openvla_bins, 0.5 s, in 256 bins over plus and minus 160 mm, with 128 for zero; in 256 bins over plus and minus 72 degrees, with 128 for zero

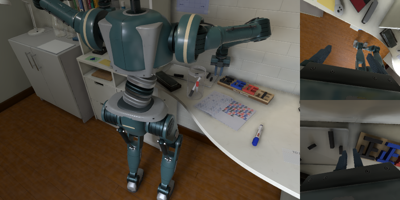R 441 -171 1276, 8 73 68, 95 15 -28, 19. L -247 -427 1185, 5 77 63, 92 20 -33, 110. Base. Camera 756, -5 -78 -63

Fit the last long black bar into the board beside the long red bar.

93 115 159 124 145 145 45 128 128 128 128 128 128 255 128 128 128
